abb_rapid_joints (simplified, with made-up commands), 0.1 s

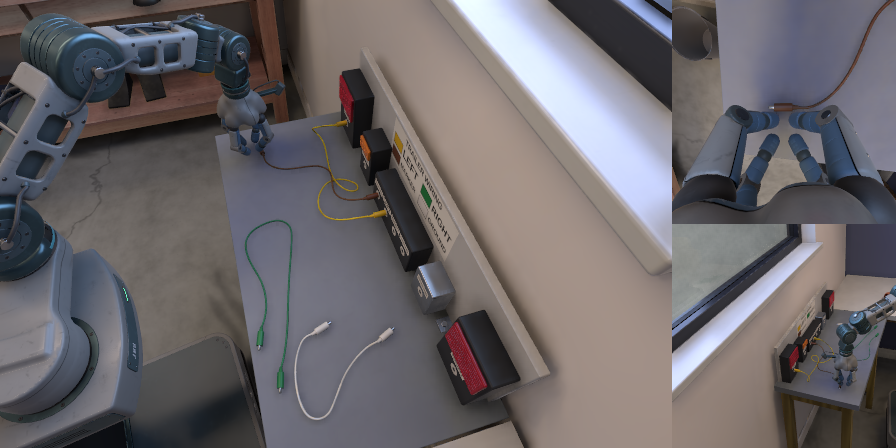R joints -84 53 54 68 0 58 165, 504 418 843, 0 0 -100, -70 -72 0, 25, tips 0 -22 157, 22 0 157, 0 22 157, -22 0 157. Torso joints 588. Base. Camera 410 -312 1556, 23 49 -84, 91 -41 0
MoveAbsJ [-83.6,52.9,53.9,68.0,0.1,58.2,165.0], v10, fine, tool0;
g_MoveTo 25.4;
Set_thumb [0.0,-22.1,157.3];
Set_index [22.2,0.0,157.3];
Set_middle [0.0,22.3,157.3];
Set_ring [-22.1,0.0,157.1];
Set_torso [588.0];
Set_base [0.0,0.0,0.0];

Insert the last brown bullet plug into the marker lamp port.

MoveAbsJ [-82.9,52.2,54.4,67.1,0.0,58.5,165.0], v40, fine, tool0;
g_MoveTo 25.3;
Set_thumb [0.0,-21.4,156.5];
Set_index [21.7,0.0,157.5];
Set_middle [0.0,22.4,157.3];
Set_ring [-22.2,0.0,156.8];
Set_base [0.1,0.0,0.0];
